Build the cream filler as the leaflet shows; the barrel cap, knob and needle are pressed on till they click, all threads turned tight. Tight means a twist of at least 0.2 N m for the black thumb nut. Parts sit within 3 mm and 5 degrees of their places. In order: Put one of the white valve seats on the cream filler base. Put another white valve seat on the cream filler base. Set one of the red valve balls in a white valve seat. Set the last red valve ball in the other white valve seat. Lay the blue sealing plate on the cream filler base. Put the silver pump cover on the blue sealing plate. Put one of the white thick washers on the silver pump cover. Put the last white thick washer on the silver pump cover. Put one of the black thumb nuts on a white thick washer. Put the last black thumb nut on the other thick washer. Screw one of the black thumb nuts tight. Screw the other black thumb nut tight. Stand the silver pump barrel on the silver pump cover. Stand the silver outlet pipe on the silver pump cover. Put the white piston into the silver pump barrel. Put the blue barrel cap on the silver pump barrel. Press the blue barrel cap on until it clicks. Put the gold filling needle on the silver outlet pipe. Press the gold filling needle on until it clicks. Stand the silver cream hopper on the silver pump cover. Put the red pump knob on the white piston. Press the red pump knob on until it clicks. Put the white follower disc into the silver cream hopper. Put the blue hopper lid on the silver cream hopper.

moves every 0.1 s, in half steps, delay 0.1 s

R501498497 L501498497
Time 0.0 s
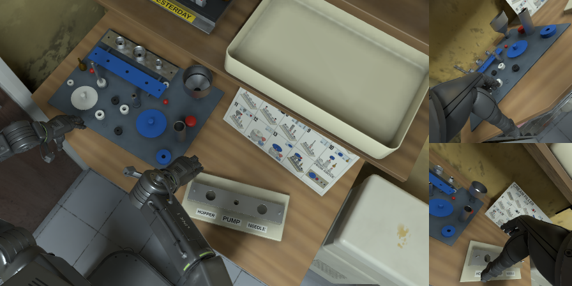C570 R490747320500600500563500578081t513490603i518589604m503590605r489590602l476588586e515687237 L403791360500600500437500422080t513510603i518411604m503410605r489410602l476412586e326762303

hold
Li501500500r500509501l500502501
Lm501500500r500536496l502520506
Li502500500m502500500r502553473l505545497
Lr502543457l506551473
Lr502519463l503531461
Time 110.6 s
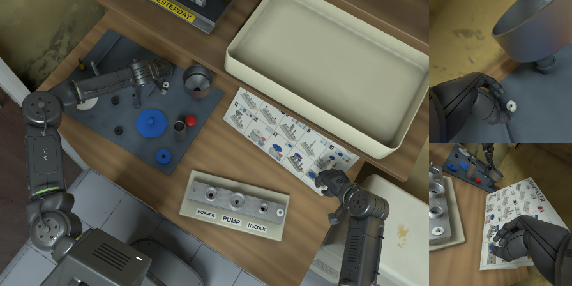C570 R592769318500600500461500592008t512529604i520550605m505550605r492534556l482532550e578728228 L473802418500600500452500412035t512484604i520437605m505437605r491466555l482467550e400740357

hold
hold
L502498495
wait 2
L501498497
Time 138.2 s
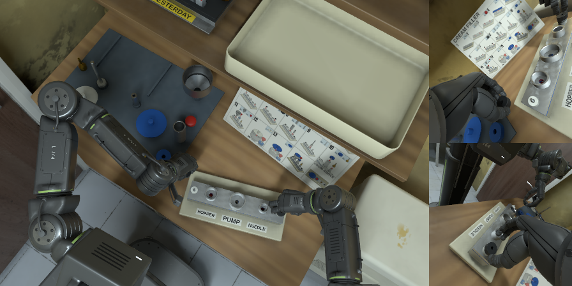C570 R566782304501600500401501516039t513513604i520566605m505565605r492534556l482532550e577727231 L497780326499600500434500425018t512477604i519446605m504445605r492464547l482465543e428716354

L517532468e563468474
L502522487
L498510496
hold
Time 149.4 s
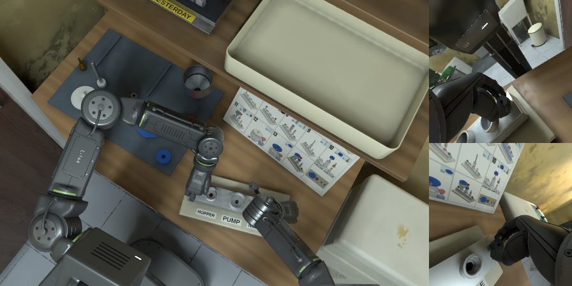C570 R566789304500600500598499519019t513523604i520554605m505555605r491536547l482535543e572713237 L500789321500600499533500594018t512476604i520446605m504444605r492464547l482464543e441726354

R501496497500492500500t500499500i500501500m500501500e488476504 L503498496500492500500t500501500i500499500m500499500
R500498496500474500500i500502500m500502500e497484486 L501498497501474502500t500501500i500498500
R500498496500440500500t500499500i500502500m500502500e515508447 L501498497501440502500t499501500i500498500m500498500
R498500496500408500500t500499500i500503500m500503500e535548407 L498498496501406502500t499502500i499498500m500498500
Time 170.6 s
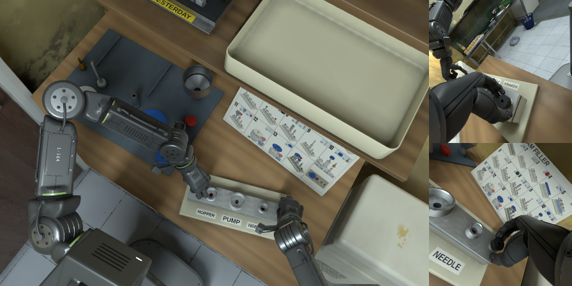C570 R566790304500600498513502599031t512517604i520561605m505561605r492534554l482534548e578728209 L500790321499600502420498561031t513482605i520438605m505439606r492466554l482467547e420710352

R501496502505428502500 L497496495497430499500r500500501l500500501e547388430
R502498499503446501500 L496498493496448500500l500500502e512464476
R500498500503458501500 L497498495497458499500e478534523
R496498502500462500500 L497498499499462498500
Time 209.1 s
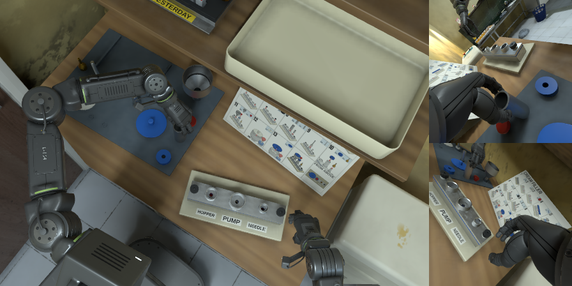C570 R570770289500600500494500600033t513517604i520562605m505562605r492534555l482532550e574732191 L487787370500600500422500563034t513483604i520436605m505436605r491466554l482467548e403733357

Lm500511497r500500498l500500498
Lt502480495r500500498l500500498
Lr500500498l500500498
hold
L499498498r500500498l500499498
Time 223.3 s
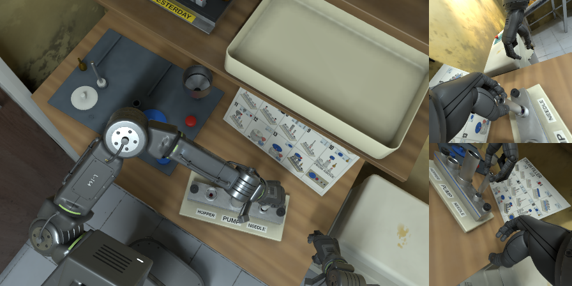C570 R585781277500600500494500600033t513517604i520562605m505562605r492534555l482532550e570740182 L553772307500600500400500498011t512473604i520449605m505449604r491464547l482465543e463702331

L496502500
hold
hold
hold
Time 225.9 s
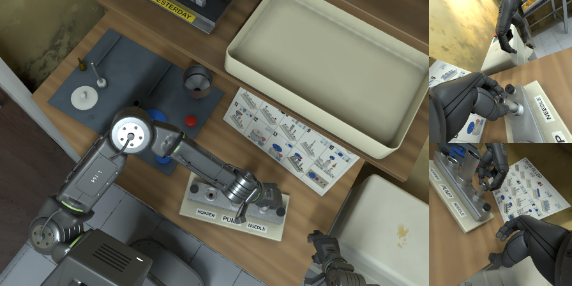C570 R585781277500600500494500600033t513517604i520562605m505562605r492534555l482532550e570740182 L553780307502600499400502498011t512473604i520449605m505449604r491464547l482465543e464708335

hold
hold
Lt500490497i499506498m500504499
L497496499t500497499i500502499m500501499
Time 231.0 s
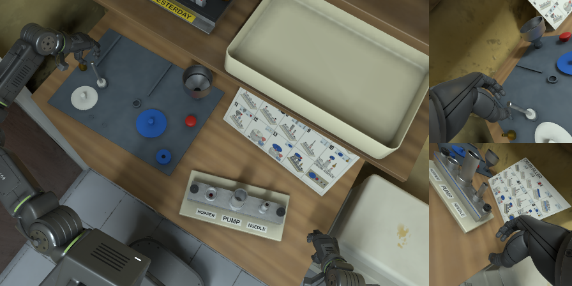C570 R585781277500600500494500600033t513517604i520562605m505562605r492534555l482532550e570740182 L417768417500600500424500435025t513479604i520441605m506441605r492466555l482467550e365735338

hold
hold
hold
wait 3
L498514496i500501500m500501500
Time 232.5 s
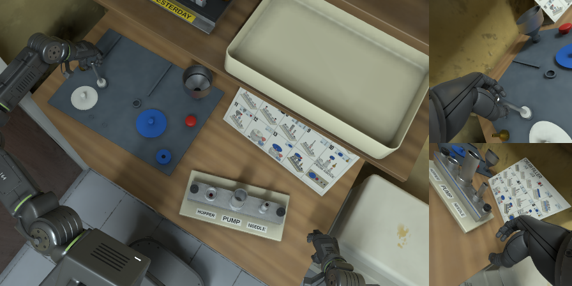C570 R585781277500600500494500600033t513517604i520562605m505562605r492534555l482532550e570740182 L417778416500600500425500434019t513476604i520444605m505445605r492467555l482467549e364738337

L498500496t500499500i500503500m500502500
Lt500496500i500505500m500504500
Lm500504500
L499498498t500497500i500505500m500504500
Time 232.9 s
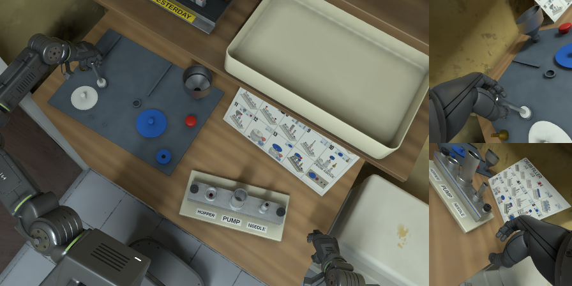C570 R585781277500600500494500600033t513517604i520562605m505562605r492534555l482532550e570740182 L417778416500600500425500434013t513474604i520448605m505448605r492466555l482467550e364738337

Lt500497500i500505500m500504500
Lt500497500i500505500m500504500
Lt500497500i500505500m500505500
Lt500501500i500505500m500499500
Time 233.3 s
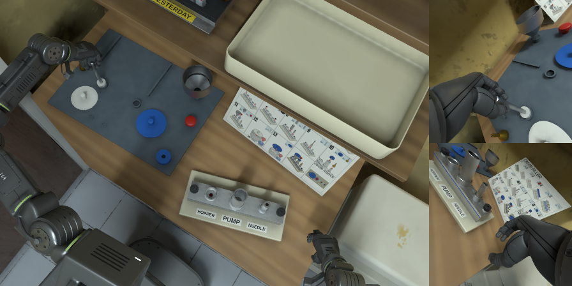C570 R585781277500600500494500600033t513517604i520562605m505562605r492534555l482532550e570740182 L417778416500600500425500434007t513472604i520453606m505452606r492466555l482467550e364738337

Lt500498499i499501499m500501499
Lt500493498i499502499m500503499r500500499l500500499
L499496498t500494499m500503499r500500497l500500498
L499482498i499503499
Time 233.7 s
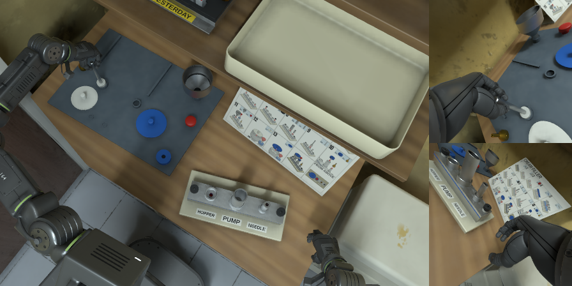C570 R585781277500600500494500600033t513517604i520562605m505562605r492534555l482532550e570740182 L417778416500600500425500434006t513471604i520454605m505452605r492466555l482467549e364738337

L499468498t500496499l500500498
L499460498r500500498l500500498
L500460496i500502499
L500470496
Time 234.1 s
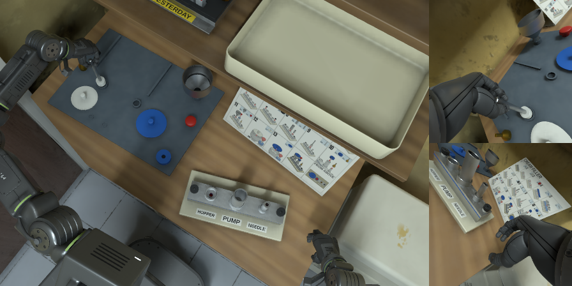C570 R585781277500600500494500600033t513517604i520562605m505562605r492534555l482532550e570740182 L417773416500600500425500434005t513471604i520455605m506452605r492466551l482467546e364737337

Lt500493498i500503499m500504498r500499499l500499499
Lr500499499
Lt500493498i499504499m499505498r500499498l500499499
Li499503499l500500499
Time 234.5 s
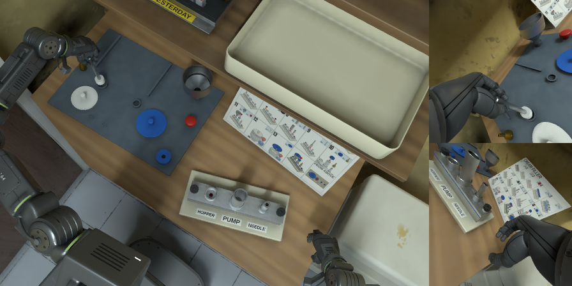C570 R585781277500600500494500600033t513517604i520562605m505562605r492534555l482532550e570740182 L417771416500600500425500434005t513471604i520455605m506452605r492466550l482466545e365737337

hold
L511494490r500499499
L529486473
L556478452
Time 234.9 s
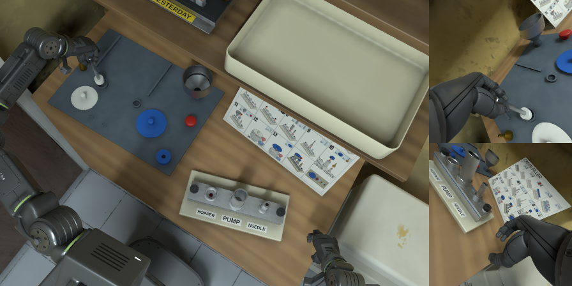C570 R585781277500600500494500600033t513517604i520562605m505562605r492534555l482532550e570740182 L418771416500600500425500434004t513471604i520456605m505452605r492465549l481466545e365737337

L579472431
L595468418
L603466412
L605466408
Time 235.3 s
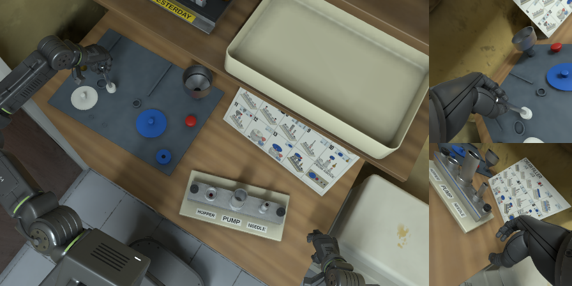C570 R585781277500600500494500600033t513517604i520562605m505562605r492534555l482532550e570740182 L433766403499600500425500434004t513471604i520456605m505452605r492464549l481466545e364737337

L605468407
L604468407
L603468407
L602466406
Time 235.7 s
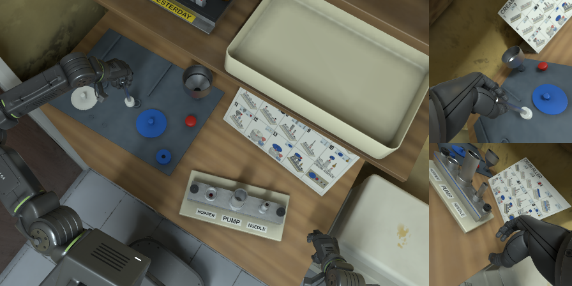C570 R585781277500600500494500600033t513517604i520562605m505562605r492534555l482532550e570740182 L451761388499600500425500434004t513471604i520456605m505452605r492464549l481466545e368732340

L602464406e549446528
L601462404e555438527
L599460405e566432526
L597458406e574430524
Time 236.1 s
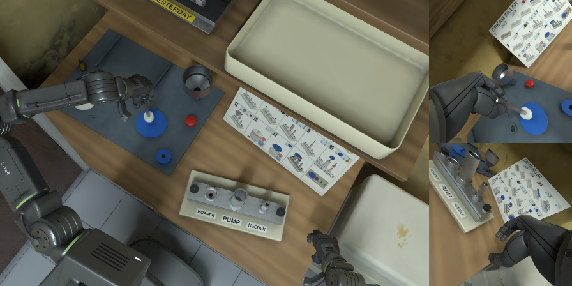C570 R585781277500600500494500600033t513517604i520562605m505562605r492534555l482532550e570740182 L468755373499600500425500434004t513471604i520456605m505452605r492464549l481466545e377723344

L598456408e583424520
L598454408e587424515
L598454408e595424509
L598454408e600426501
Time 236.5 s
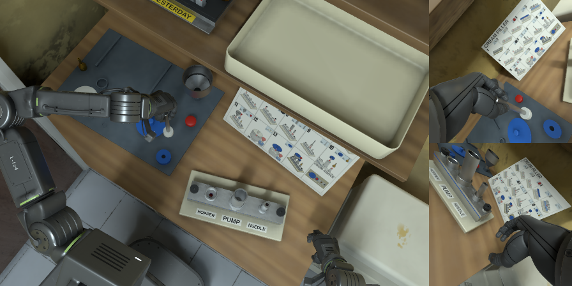C570 R585781277500600500494500600033t513517604i520562605m505562605r492534555l482532550e570740182 L482749360499600500425500434004t513471604i520456605m505452605r492464549l481466545e387713347

L596456409e605428494
L598458408e608432486
L597460406e609428472
L597464406e610424456
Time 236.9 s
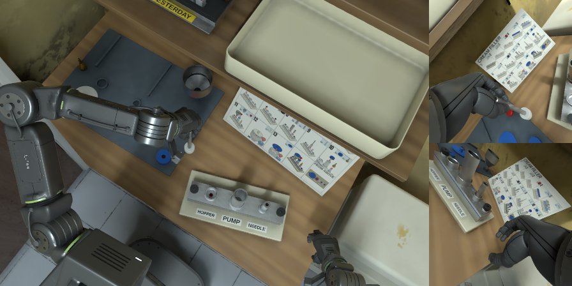C570 R585781277500600500494500600033t513517604i520562605m505562605r492534555l482532550e570740182 L501741343499600500425499434004t513471604i520456605m505452605r492464549l481466545e409698345

L597464406e609432449
L597468406e611446448
L596468404e613460448
L596472404e609466440
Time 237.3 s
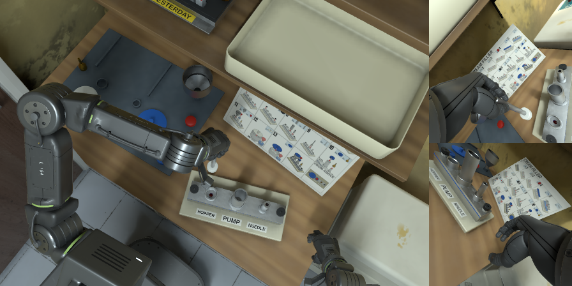C570 R585781277500600500494500600033t513517604i520562605m505562605r492534555l482532550e570740182 L518736327499600500425499434004t513471604i520456605m505452605r492464549l481466545e428688336

L595474405e602464424
L579488418e584472428
L552510443t500492498i500501500l501499499e558486451
L525522471e534498480
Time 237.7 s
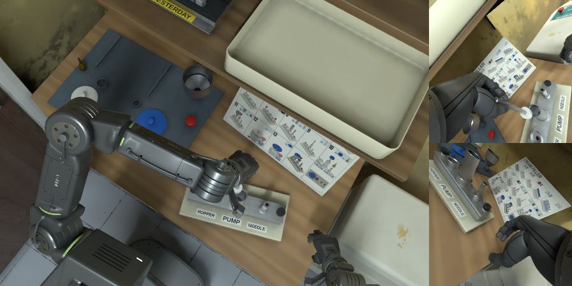C570 R585781277500600500494500600033t513517604i520562605m505562605r492534555l482532550e570740182 L531733314499600500425499434004t513471604i520456605m505452605r492464549l482466544e441683327

hold
hold
hold
hold
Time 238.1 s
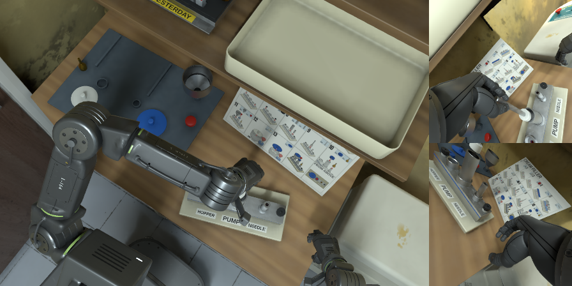C570 R585781277500600500494500600033t513517604i520562605m505562605r492534555l482532550e570739182 L534736312500600500425500434004t513470604i520455606m505452606r492464549l482465544e445683324

hold
hold
hold
L492498502
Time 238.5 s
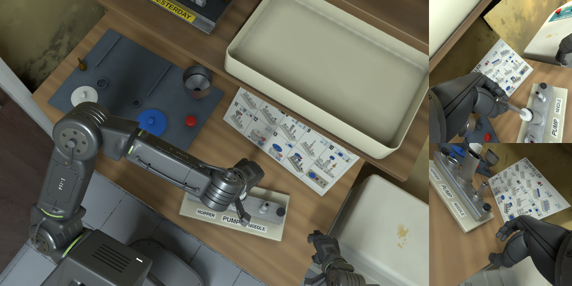C570 R585781277500600500494500600033t513517604i520562605m505562605r492534555l482532550e570739182 L534736312500600500425500434004t513470604i520455606m505452606r492464549l482465544e445683324

Lt499493498i499503499m500506497
L494498501
hold
hold
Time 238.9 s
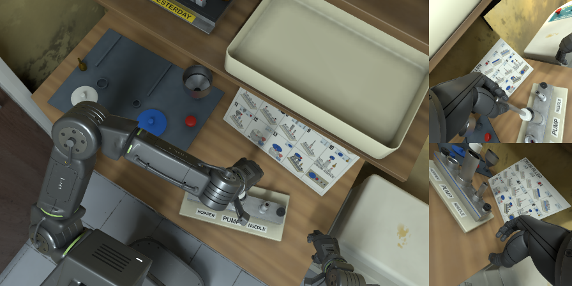C570 R585781277500600500494500600033t513517604i520562605m505562605r492534555l482532550e570739182 L533736312500600500425500434004t512471605i520456605m505452605r492464549l482465544e444683324

hold
hold
hold
L497504499498500496500
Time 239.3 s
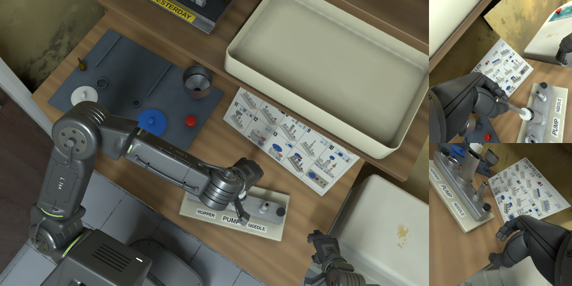C570 R585781277500600500494500600033t513517604i520562605m505562605r492534555l482532550e570739182 L533736312500600500425500434004t512471605i520456605m505452605r492464549l482465544e444683324

L497508499495500494500
L497512499495500494500
L496514500495500496500
L496516500
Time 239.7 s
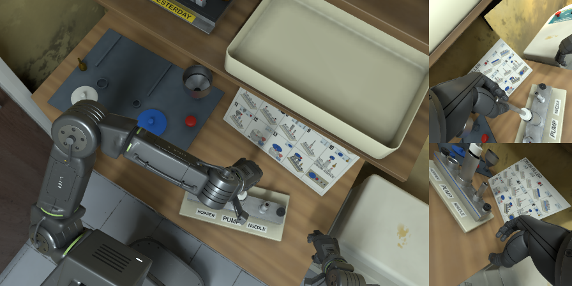C570 R585781277500600500494500600033t513517604i520562605m505562605r492534555l482532550e570739182 L534738312502600497425500434004t512471605i520456605m505452605r492464549l482465544e444684326

L497516499
L497516499
L497516499
hold
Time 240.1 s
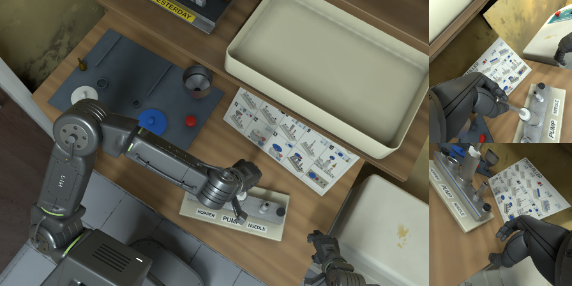C570 R585781277500600500494500600033t513517604i520562605m505562605r492534555l482532550e570739182 L534741312503600497425500434004t512471605i520456605m505452605r492464549l482465544e444685327

hold
hold
hold
hold
L497514499
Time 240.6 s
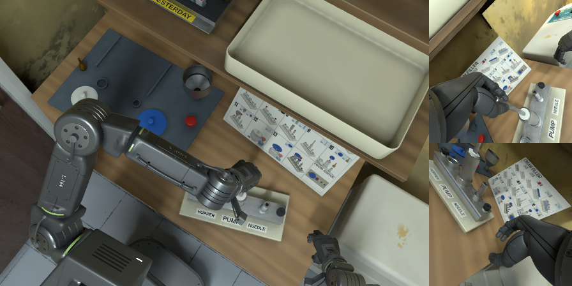C570 R585781277500600500494500600033t513517604i520562605m505562605r492534555l482532550e570739182 L534742312503600497425500434004t512471605i520456605m505452605r492464549l482465544e445685327

L496532500
L496546500e512508501
L496552500
L496554497
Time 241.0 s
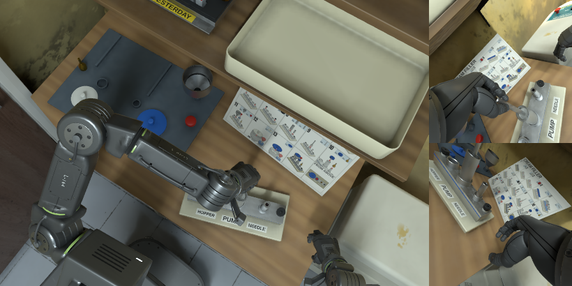C570 R585781277500600500494500600033t513517604i520562605m505562605r492534555l482532550e570740182 L534749312503600497425500434004t512471605i520456605m505452605r492464549l482465544e446686327

L496554497
L496554497
L496552500
L496548500
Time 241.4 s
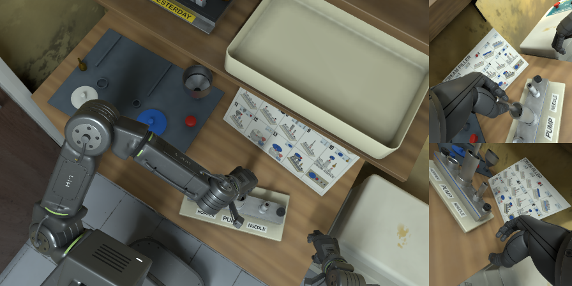C570 R585781277500600500494500600033t513517604i520562605m505562605r492534555l482532550e570740182 L534758312503600497425500434004t512471605i520456605m505452605r492464549l482465544e449688328

L496538500e516508501
L497524499
hold
hold
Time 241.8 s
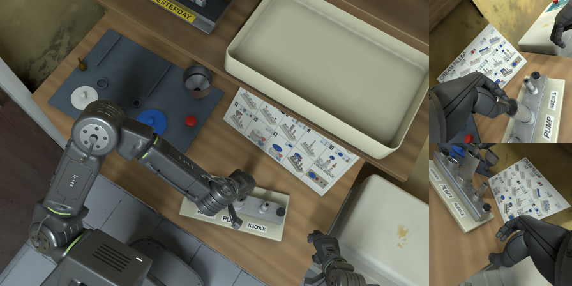C570 R585781277500600500494500600033t513517604i520562605m505562605r492534555l482532550e570739182 L534763312503600497425500434004t512471605i520456605m505452605r492464549l482465544e451689328

L496500500
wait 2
Lt500496499i500501500m500503499
L497496499t500501500i500499500m500501500
L497494499m500499500
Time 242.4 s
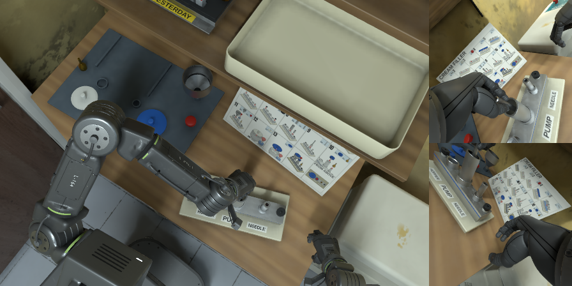C570 R585781277500600500494500600033t513517604i520562605m505562605r492534555l482532550e570739182 L533763312503600497425500434005t512471605i520455606m505452606r492464549l482465544e451689328

Lt500501500i500498500m500498500
L497494499t500502500i500497500m500497500
L496490500t500503500i500497500m500497500
L496470500t500507500i500490500m500493500r500501502l500501501
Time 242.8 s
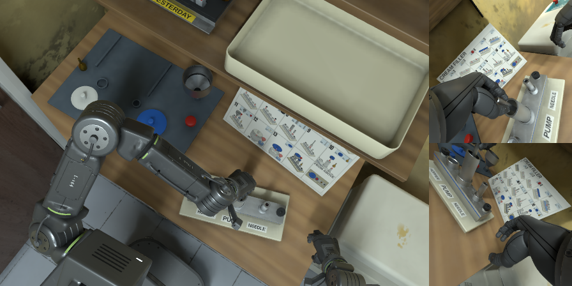C570 R585781277500600500494500600033t513517604i520562605m505562605r492534555l482532550e570739182 L534763312503600497425500434010t512474605i520453606m505449606r492464549l482465544e451689328

L493450504499502498500t500501500i500496500m500499500r500501504l500500502
L480452513499512498500t500505500i500492500m500495500l500501504
L461472525502524499500t501500500i500497500m500499500r500500503
L444504539502536499500t500505500i500493500m500494500e428516552
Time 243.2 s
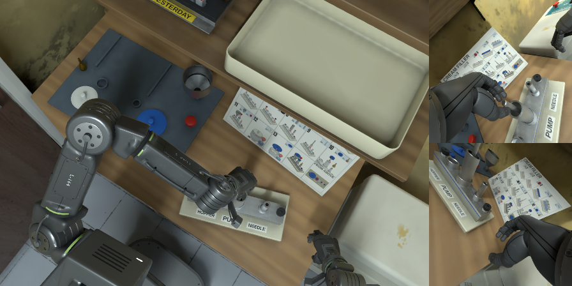C570 R585781277500600500494500600033t513517604i520562605m505562605r492534555l482532550e570739182 L532756313503600497423500437021t512478605i520445606m505444606r492465552l482466547e445688331

L434528546502544499500t500500499i500499500m500499500r500500502l500500501e420530563
L429542549500548500500t500505500i500494500m500494500l500500501e415542565
L428548547501550502500t500501500i500499500m500499500l500500501
L426550548501550502500t500506500i500494500m500494500r500501501
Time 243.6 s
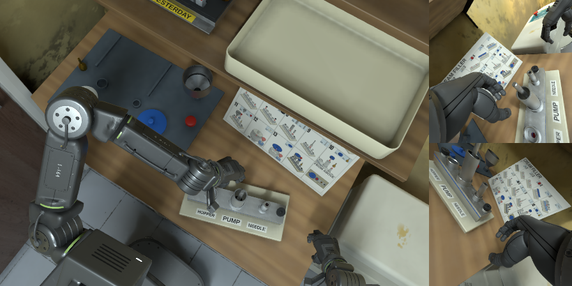C570 R585781277500600500494500600033t513517604i520562605m505562605r492534555l482532550e570740182 L522760321503600497409501458029t512481605i520440606m505440606r492465554l482466548e430694341

L426550548503548501500t500502500i500499500m500499500l500500501
L426548548502548499500t500506500i500494500m500494500
L425548546502548499500t500501500i500499500m500499500l500501501
L425548546502550499500t500506500i500494500m500494500e414568530
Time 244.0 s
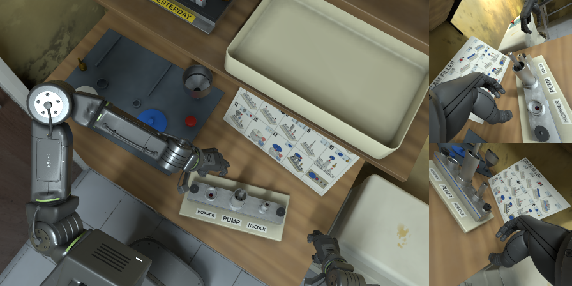C570 R585781277500600500494500600033t513517604i520562605m505562605r492534555l482532550e570740182 L510769329502600497401501485038t512486605i520435606m505435606r492466555l482466549e415705350

L425550546503550501500t500501500i500499500m500499500e419570522
L427552545503550501500t500506500i500494500m500494500e423574518
L427554545503550501500t501502500i500499500m500499500e431578514
L426554544503550501500t501507500i500494500m500494500e435576509
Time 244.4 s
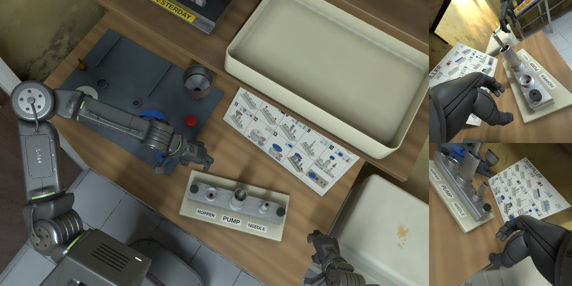C570 R585781277500600500494500600033t513517604i520562605m505562605r492534555l482532550e570740182 L498777337501600498401501513046t512490605i520431606m505431606r492466555l482467550e402717353

L426552544503550501500t500502500i500498500m500498500e441570504
L425552542503550501500t500506500i500494500m500494500e445566499
L424550540502550499500t500503500i500497500m500497500e457556496
L422550541502550499500t500504500i500496500m500496500
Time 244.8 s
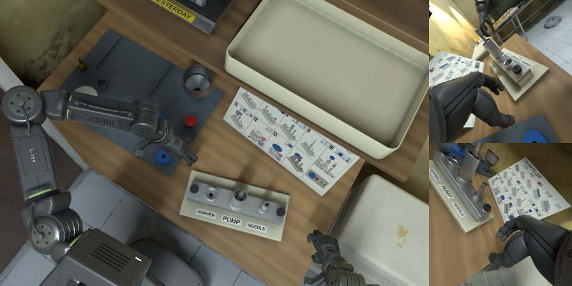C570 R585781277500600500494500600033t513517604i520562605m505562605r492534555l482532550e570740182 L487785343500600499407501537054t513494605i520427606m505427606r492466555l482467550e394726354

L427550536502548499500m500498499
L446554526503534501500
L469556514501520502500
L487542505
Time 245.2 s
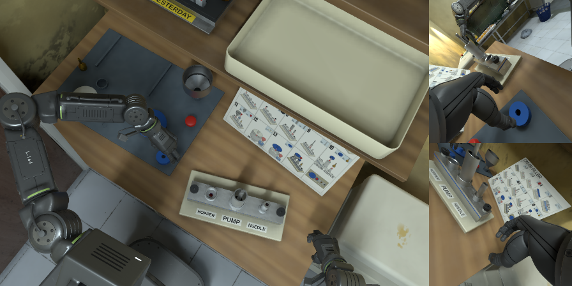C570 R585781277500600500494500600033t513517604i520562605m505562605r492534555l482532550e570740182 L475795350501600499421501561061t513498605i520423606m505424605r492466555l482467550e387735352

hold
hold
hold
hold
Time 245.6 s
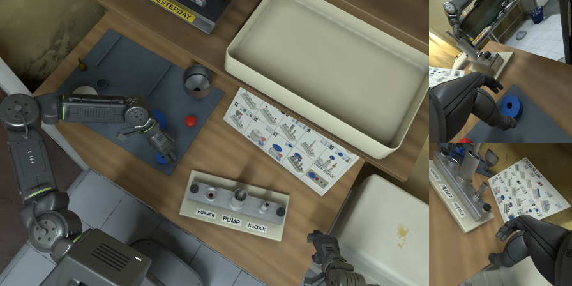C570 R585781277500600500494500600033t513517604i520562605m505562605r492534555l482532550e570740182 L474799350500600499422500563061t513498605i520423606m505424605r492466555l482467550e388736353

hold
hold
L502498499
hold
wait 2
